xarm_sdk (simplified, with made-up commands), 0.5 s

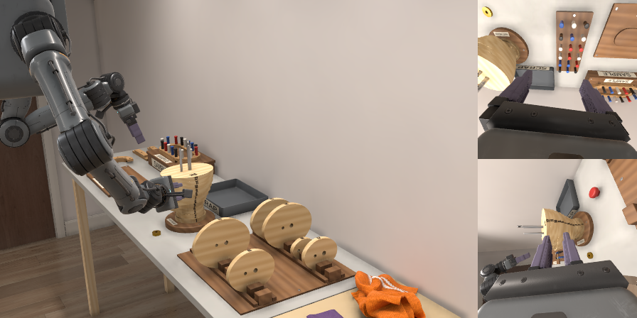R 374 -122 187, 59 75 -28, 7 -40 -91, 24. L 337 300 260, 34 0 -94, 0 100 0, 94. Base. Camera 7 -1783 818, 30 90 -30, 94 -33 -4
right.set_servo_cartesian([373.5, -122.2, 187.5, -107.3, -16.9, -32.9])
right.set_gripper_position(221)
left.set_servo_cartesian([336.5, 300.1, 259.5, -179.9, 20.1, -179.8])
left.set_gripper_position(850)
base.move(0.0, 0.0, 0.0)

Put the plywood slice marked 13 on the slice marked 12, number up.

right.set_servo_cartesian([369.8, -180.1, 187.8, -124.4, -29.9, -26.0])
left.set_servo_cartesian([336.4, 300.3, 259.6, -179.9, 20.1, -179.8])
base.move(0.1, 0.2, 0.0)
